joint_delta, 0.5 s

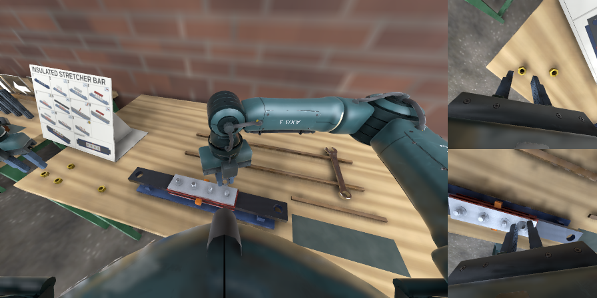R joints 87 17 -85 115 -91 95 -97, 333 -3 103, 0 0 -100, 26 -97 0, 21. L joints 87 76 -95 56 94 -83 -2, 417 644 51, 0 0 -100, 30 -95 0, 38. Torso joints 375. Base. Head 0 46. Camera 110 0 454, 70 0 -72, 0 -100 0

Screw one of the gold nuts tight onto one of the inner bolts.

R493506494531493496525480 L501502500505498501504500 B500500500
